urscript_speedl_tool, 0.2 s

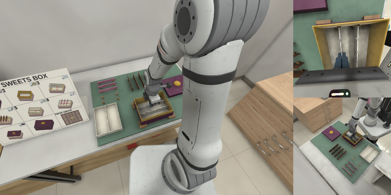R 27 610 399, -1 100 0, 34 0 -94, 1. Camera 652, 0 80 59, 100 0 0

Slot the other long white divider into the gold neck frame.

speedl(in_tool([0.002, -0.002, 0.002, -0.01, 0.04, 0.00]), a=5)
rq_move(220)
